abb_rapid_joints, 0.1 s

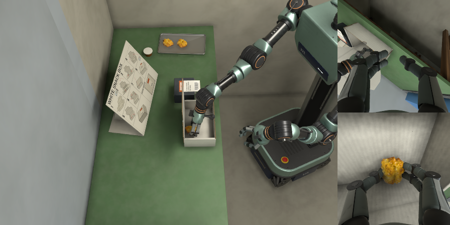R joints 62 -16 24 -9 -69 -51, 731 -48 807, 30 6 -95, 37 91 18, 37, tips 0 -28 145, 12 27 146, -12 25 147. L joints 21 7 112 37 -103 -71, 556 157 910, 38 -47 -79, 6 87 -49, 25, tips 0 22 145, 12 -20 147, -12 -20 147. Torso joints 641. Base. Camera 1125 788 2368, -17 -53 -83, -92 39 -6
T_ROB_R: MoveAbsJ [62.3,-16.4,24.1,-8.9,-69.3,-51.0], vmax, fine, tool0;
T_ROB_R: g_MoveTo 37.2;
T_ROB_R: Set_thumb [0.0,-28.4,145.2];
T_ROB_R: Set_index [11.5,26.6,146.3];
T_ROB_R: Set_middle [-11.5,25.1,146.6];
T_ROB_L: MoveAbsJ [20.9,7.4,111.7,36.7,-103.2,-70.5], vmax, fine, tool0;
T_ROB_L: g_MoveTo 24.7;
T_ROB_L: Set_thumb [0.0,21.5,145.2];
T_ROB_L: Set_index [11.5,-20.1,146.7];
T_ROB_L: Set_middle [-11.5,-20.4,146.9];
Set_torso [641.0];
Set_base [0.0,0.0,0.0];

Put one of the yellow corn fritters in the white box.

T_ROB_R: MoveAbsJ [61.9,-16.9,30.0,-9.0,-75.6,-51.6], vmax, fine, tool0;
T_ROB_R: g_MoveTo 56.3;
T_ROB_R: Set_thumb [0.0,-37.4,145.2];
T_ROB_R: Set_index [11.5,36.6,146.3];
T_ROB_R: Set_middle [-11.5,37.1,146.6];
T_ROB_L: g_MoveTo 24.6;
T_ROB_L: Set_thumb [0.0,21.0,144.6];
T_ROB_L: Set_index [11.5,-20.0,146.8];
T_ROB_L: Set_middle [-11.5,-20.3,146.9];
Set_base [0.1,0.1,0.0];
